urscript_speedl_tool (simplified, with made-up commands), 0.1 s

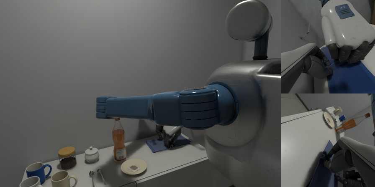R 173 612 1150, -14 94 30, -92 -1 -40, 0, tips 22 56 175, 23 78 177, 9 64 89, -15 61 80, -31 59 72. L 139 609 1241, 3 100 -6, -91 0 -41, 0, tips 22 -53 176, 23 -84 178, 9 -62 99, -14 -58 88, -30 -57 79. Camera 636, -1 21 98, 100 5 0

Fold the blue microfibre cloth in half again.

right: speedl(in_tool([0.000, 0.000, 0.000, 0.00, 0.00, 0.00]), a=5)
right: rq_move(255)
right: set_thumb([0.000, 0.000, 0.000])
right: set_index([0.000, 0.000, 0.000])
right: set_middle([0.000, 0.000, 0.000])
right: set_ring([0.000, 0.000, 0.000])
right: set_little([0.000, 0.000, 0.000])
left: speedl(in_tool([-0.004, -0.001, 0.015, 0.00, 0.00, 0.00]), a=5)
left: rq_move(255)
left: set_thumb([0.000, 0.000, 0.000])
left: set_index([0.000, 0.000, 0.000])
left: set_middle([0.000, 0.000, 0.010])
left: set_ring([0.000, 0.000, 0.000])
left: set_little([0.000, 0.000, 0.000])
